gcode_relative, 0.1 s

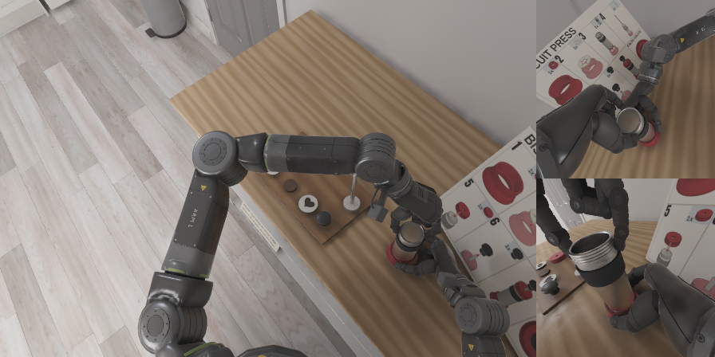R 554 127 883, -38 66 -64, 86 51 1, 57, tips 17 9 124, 24 80 126, 7 84 125, -10 43 56, -22 41 51. L 552 134 1001, -13 -12 -98, -68 73 0, 29, tips 16 -16 124, 15 -75 125, 6 -45 63, -10 -42 56, -22 -41 51. Base. Camera 224 -10 1804, 16 47 -87, 84 -52 -13

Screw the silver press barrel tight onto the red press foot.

T1 G91 G1 X0.0 Y0.0 Z0.0 A0.0 B0.0 C0.0 S42.5
T2 G91 G1 X0.5 Y0.1 Z0.0 A0.0 B-0.1 C-9.3 S14.1
